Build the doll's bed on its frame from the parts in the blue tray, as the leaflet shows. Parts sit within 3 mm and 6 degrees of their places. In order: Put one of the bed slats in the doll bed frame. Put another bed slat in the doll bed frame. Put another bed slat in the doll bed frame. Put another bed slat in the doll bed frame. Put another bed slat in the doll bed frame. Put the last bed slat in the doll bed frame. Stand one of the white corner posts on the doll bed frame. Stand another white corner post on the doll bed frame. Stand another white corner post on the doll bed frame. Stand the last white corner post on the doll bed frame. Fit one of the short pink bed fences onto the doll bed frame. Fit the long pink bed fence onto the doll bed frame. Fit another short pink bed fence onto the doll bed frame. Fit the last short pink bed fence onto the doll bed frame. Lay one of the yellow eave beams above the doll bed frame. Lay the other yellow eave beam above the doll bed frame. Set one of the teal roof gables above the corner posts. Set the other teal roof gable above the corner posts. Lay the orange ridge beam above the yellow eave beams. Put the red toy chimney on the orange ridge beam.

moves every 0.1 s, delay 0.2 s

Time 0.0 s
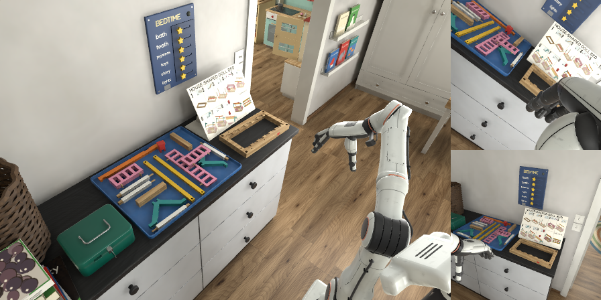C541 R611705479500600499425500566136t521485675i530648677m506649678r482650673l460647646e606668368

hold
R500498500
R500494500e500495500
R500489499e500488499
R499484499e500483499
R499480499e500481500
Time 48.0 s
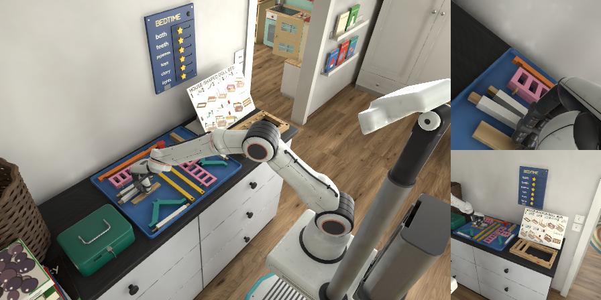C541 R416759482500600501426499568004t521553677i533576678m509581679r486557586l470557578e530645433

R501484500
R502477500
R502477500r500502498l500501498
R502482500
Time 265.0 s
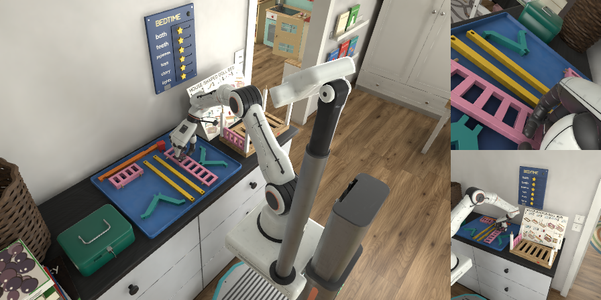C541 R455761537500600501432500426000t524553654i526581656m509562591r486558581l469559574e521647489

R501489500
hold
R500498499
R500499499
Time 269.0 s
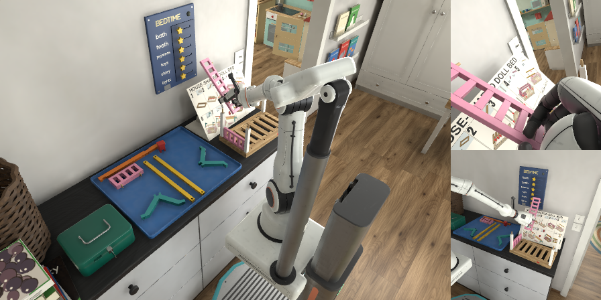C541 R501708590430559540557513581000t524553654i526581656m509564589r486560579l469559573e551616450

R514506500488512515500
R516508500486513518500
R515508500486513519500t502510496i502489494r499501500
R513507499488512518500
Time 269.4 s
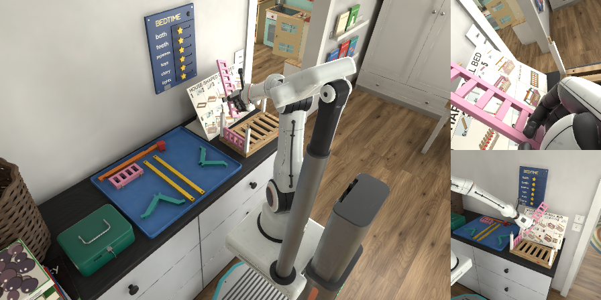C541 R506711590426551544566542562000t524553654i526581656m509564589r486560579l469559573e552617451

R511506498490511516500
R509505499492508513500
R508505499492508512500
R508504499493507512500
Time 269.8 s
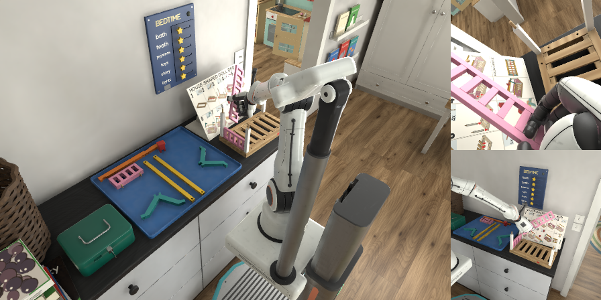C541 R511714590422538550560568542000t525553655i526581656m509564589r485561580l469559573e553617453

R508504499494507512500
R507504499494507511500
R507504500495507511500
R507504500495507512500
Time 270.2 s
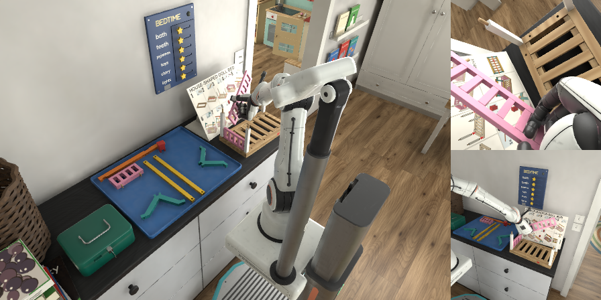C541 R514715591422529555550582527000t525553655i526581656m509564589r485561580l469559573e554618455

R507506500495507512500
R507505500495507511500
R506506500495508512500
R506507500496508512500
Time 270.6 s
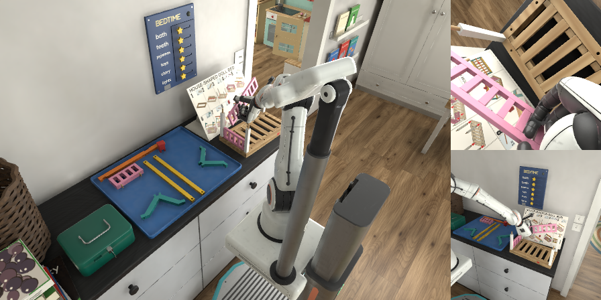C541 R517717592424520562536592515000t525553655i526581656m509564589r485561580l469559573e555618457

R506508500496508511500
R507508501496508511500
R506510500496509511500
R507513500496509511500
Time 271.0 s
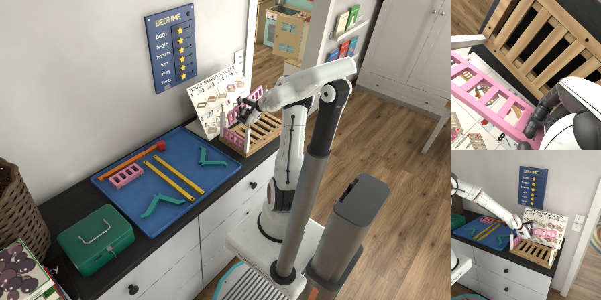C541 R520720593429512570521598505000t525553655i526581656m509564589r485561580l469559573e556619460

R506518500496508510500
R505525500497507508500
R502526499498504504500
R501521498499502501500
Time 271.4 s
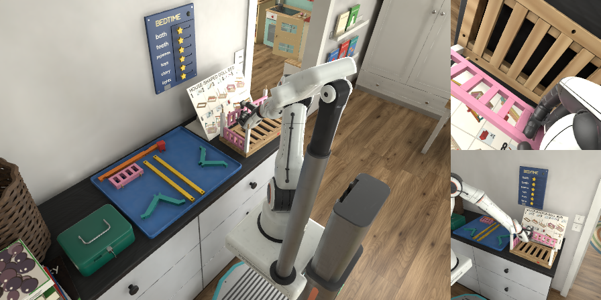C541 R523727594438506578504600496000t525553655i526581656m509564589r485561580l469559573e557621464

R501513498
hold
hold
R500499499
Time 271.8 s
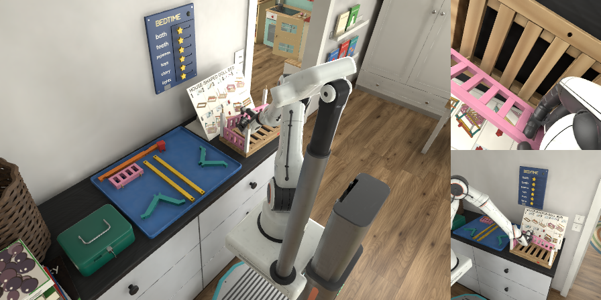C541 R524735594440505580502600495000t525553655i526581656m509564589r485561580l469559573e557624470

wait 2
R499499499
hold
R499499499
hold
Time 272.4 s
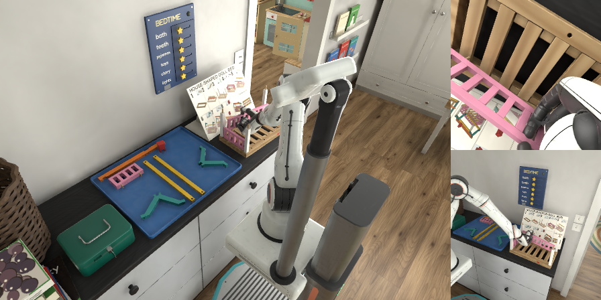C541 R524735594440505580502600495000t525553655i526581656m509564589r485561580l469559573e557624470

hold
R499501500502499500500
R499503501504498500500
R498505502505498499500
R498504503505498499500
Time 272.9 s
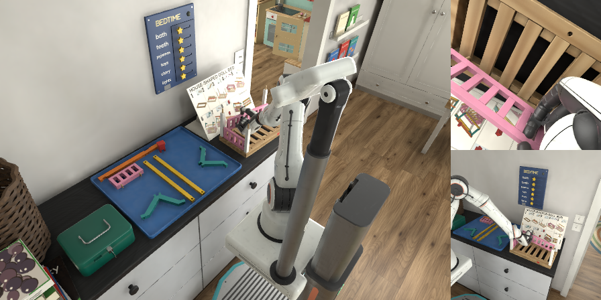C541 R523735594439504579502600496000t525553655i526581656m509564589r485561580l469559573e557624471

R496503504504498499500
R494502506503498499500
R492500507
R492499507501500500500
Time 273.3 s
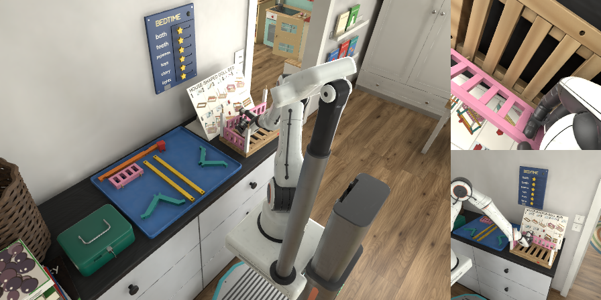C541 R522737596437500578503600503000t525553655i526581656m509564589r485561580l469559573e557626475

R495498504
hold
Rt499510495i502489494
hold
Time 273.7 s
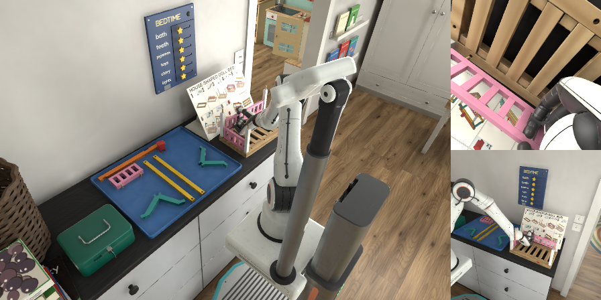C541 R518738599436498577503600505000t525553655i526581656m509564589r485561580l469559573e555628477

hold
R500499499
R500500499
R499502499
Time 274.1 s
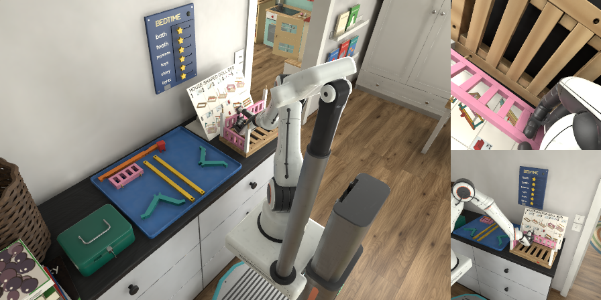C541 R519738599436499577503600504000t525553654i526581656m509564589r485561580l469559573e555628477

R499503499
R500502499
R500501499
R500501499
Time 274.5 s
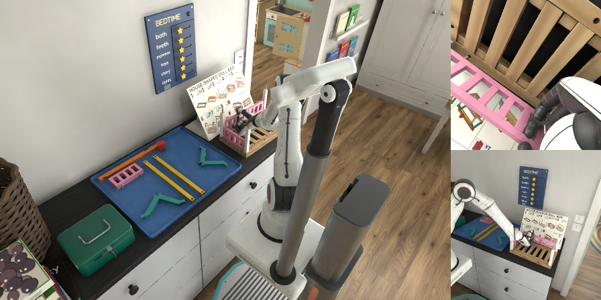C541 R518739599436498577503600504000t525553654i526581656m509564589r485561580l469559573e555628478

hold
R500500499
R500500499
R500501499
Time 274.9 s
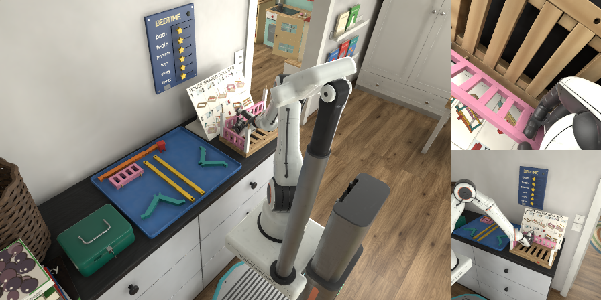C541 R518740599436498577503600505000t525553654i526581656m509564589r485561580l469559573e555628479

hold
hold
hold
R501499498500499500500
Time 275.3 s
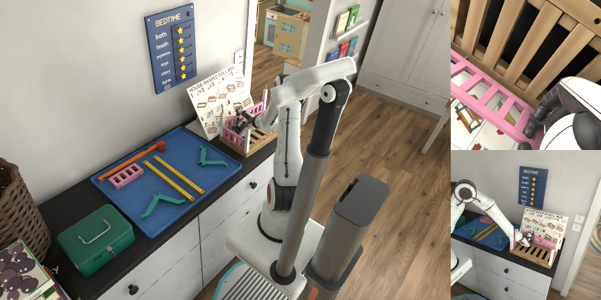C541 R518740599436498577503600505000t525553654i526581656m509564589r485561580l469559573e555629479

R502499498
R502499498
hold
R500499499
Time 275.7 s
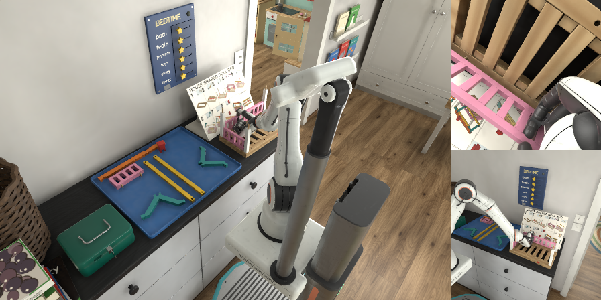C541 R519740599435499576503600504000t525553654i526581656m509564589r485561580l469559573e556629479

R500500499501500499500
R500501498
hold
R499500498501500499500
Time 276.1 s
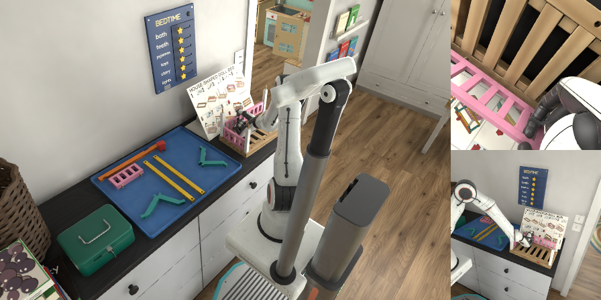C541 R519741598435498576503600505000t525553654i526581656m509564589r485561580l469559573e556629479

R499500499
hold
hold
R500500498498500498500
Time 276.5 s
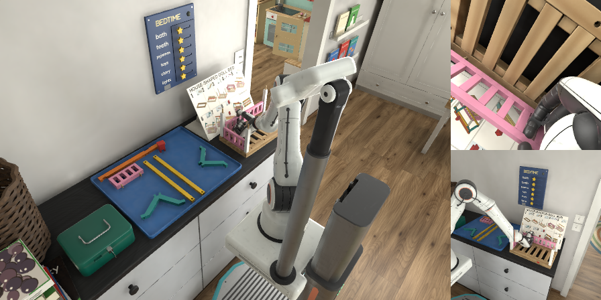C541 R518741598435498576504600506000t525553654i526581656m509564589r485561580l469559573e555629480

R500501499495500496500
R500501499494500496500
R500501499495501496500
R501501499495501495500
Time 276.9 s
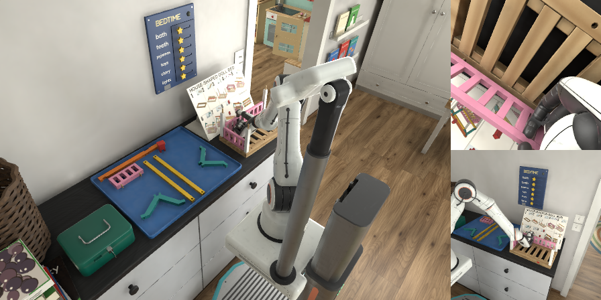C541 R518742598435504576508600501000t524553654i526581656m509564589r485561580l469559573e555629479

R501501499495500495500
R501501499494500495500
R501500499495501495500
R501500498497501496500
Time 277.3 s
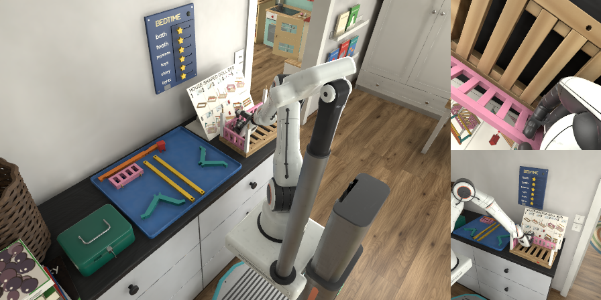C541 R518744598436514576513599493000t524553655i526581657m509564589r485561580l469559573e554628477

hold
hold
hold
R500500498500500500500t500506498i501494497
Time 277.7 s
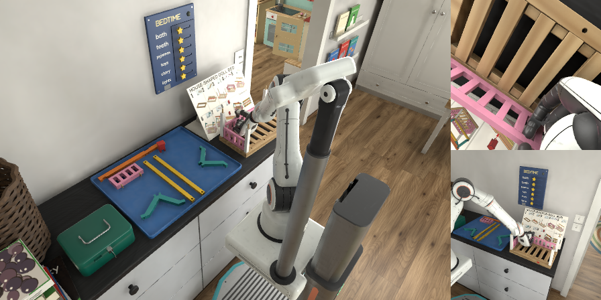C541 R519744598437519576517598489000t524552655i526581657m509564589r485561580l469559573e553627477

Rt500501500i500499500
R500499498t500499500i500501500
Rt500498500i500502500
Rt500498499i500503499
Rt500497500i500503500
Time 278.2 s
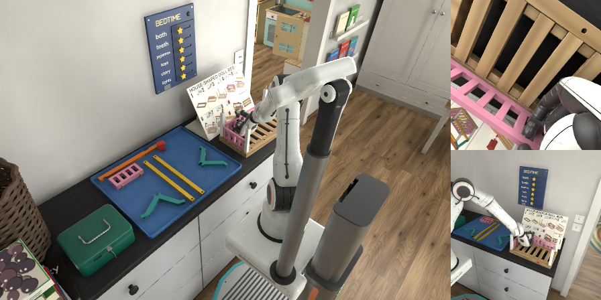C541 R519744598437519576517598489001t524551655i525582658m509564589r485561580l469559573e553627477

Ri500503500m500499502r500499501l500499501
Rm500499505r500499502l501498503
Rt500499500i499501500r500499502l500499502
Rr500499502l501500502
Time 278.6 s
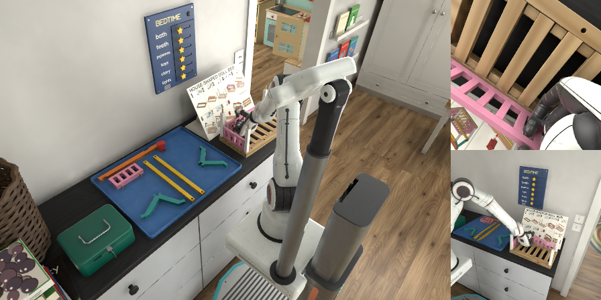C541 R519744598437519576517598489005t524548655i526586657m509564589r486560580l469559573e553627476

Rr500500502
hold
hold
R501499499i500501500
R502499497
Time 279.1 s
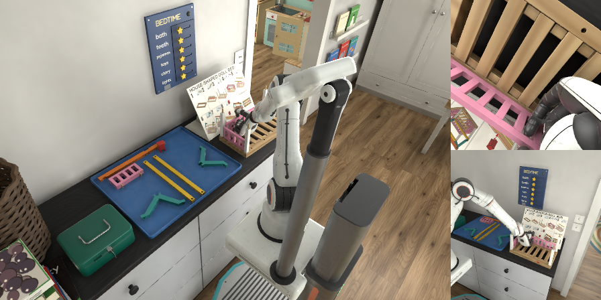C541 R519744598437519576517598489006t524547655i525586657m509563593r486559584l469558576e553627476

R504498495
R506498493
R508499491m500499502r500499502l500499502
R507499492i500499500m500499507r500499503l501498504
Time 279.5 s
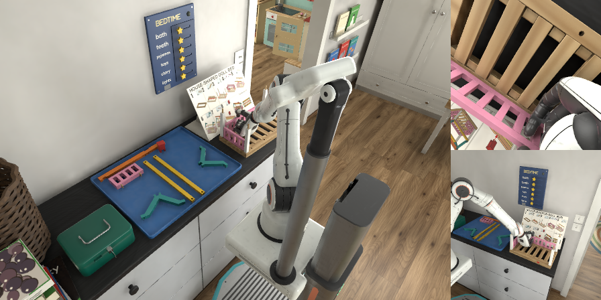C541 R520744597438519576517598489007t524547655i525587657m509563593r486559584l469558576e554627476

Rm500500508l501498505
Rm500500503r500500503l501499505
R500500499m500500503r500500503l500500502
Rm500500503r500500503l500500503
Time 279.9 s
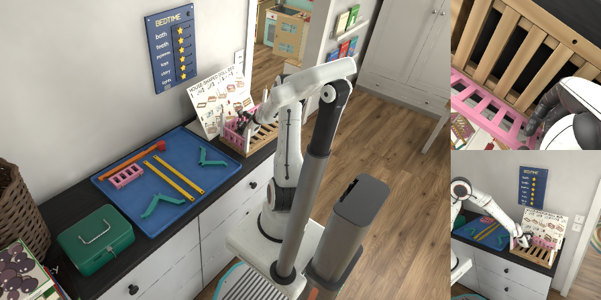C541 R522744595437519576517598489006t524547655i525587657m509562601r486558587l470556581e555626474

Rr500500503
Rm499500503r500500503
R501497499l501500501
R504489495501499500500m500500502r500499502
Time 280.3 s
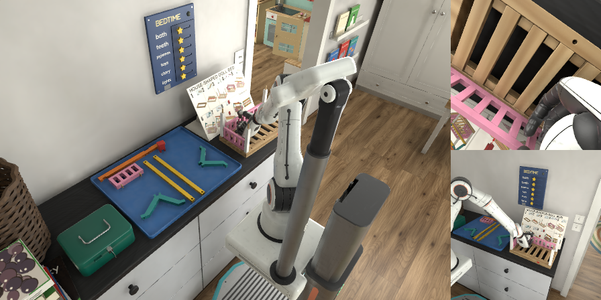C541 R522744595437519576517598489006t524547655i525586657m509562603r486558591l469556584e555626474

R507479492501498500500
R508472492503495500500
R505470494505491500500
R501469496507489501500
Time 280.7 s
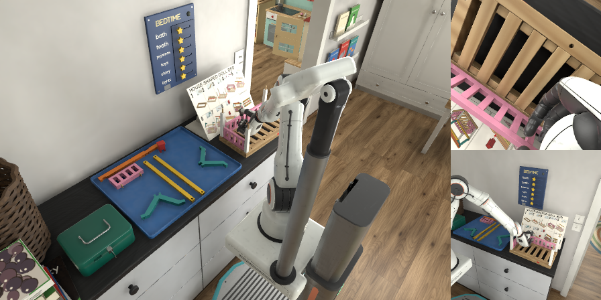C541 R524738593436518575517598491006t524547655i525587657m509561605r486557593l470556585e556624471

R497469497508488501500
R494470497508489502500
R492470496507490502500
R491469495506491502500
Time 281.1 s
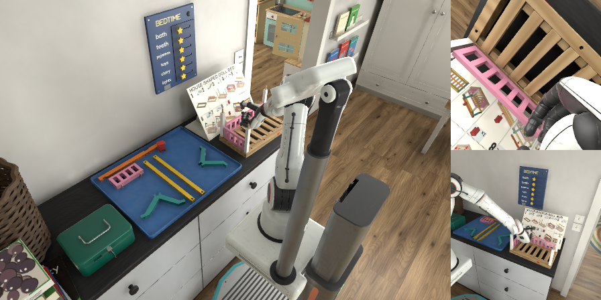C541 R523725590425511565517598503006t524547655i525587657m509561605r486557594l470556585e558621464

R490470494506492502500
R489471493505493503500
R488471490504492503500
R483464486505490502500
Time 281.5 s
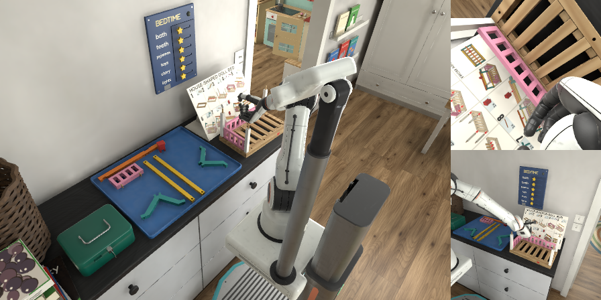C541 R519711588417503556513598514006t524547655i525587657m509561605r486557594l470556585e558619459

R478458481505488502500
R472455475504487501500
R468459470503486500500
R464465467502486498500
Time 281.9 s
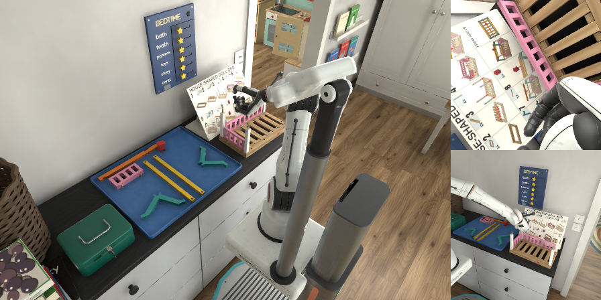C541 R510695580410498543508597521006t524547655i525587657m509561605r486557594l470556585e558617452

R463474466500486496500
R466484469500487495500
R469493473500489494500
R476499480500491494500
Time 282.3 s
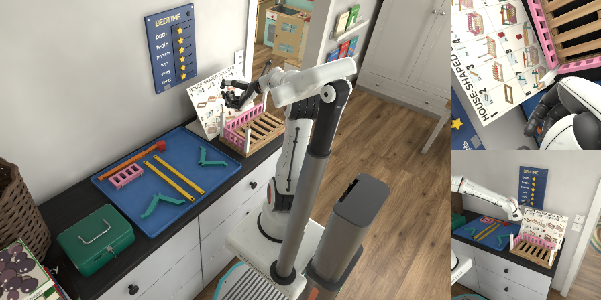C541 R495682565403502525508597524006t524547655i525587657m509561605r486557594l470556585e556615441

R484502487501494495500
R492501494501496498500
R497500498
hold
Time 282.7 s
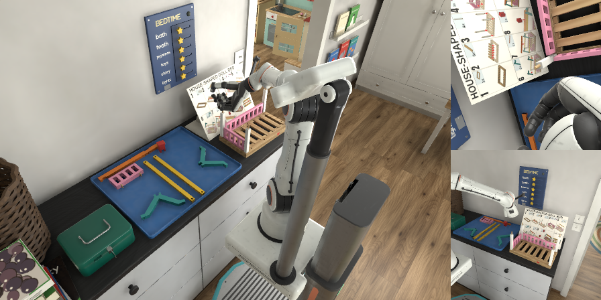C541 R486682557402509515513596526006t524547655i525587657m509561605r486557594l470556585e556614437

hold
hold
Rt517507502i498514507m499502505r500500502
Rt549530497i498548513m497516545r499500524l500499506
Rt562554482i502590497m495577572r494538569l495510541
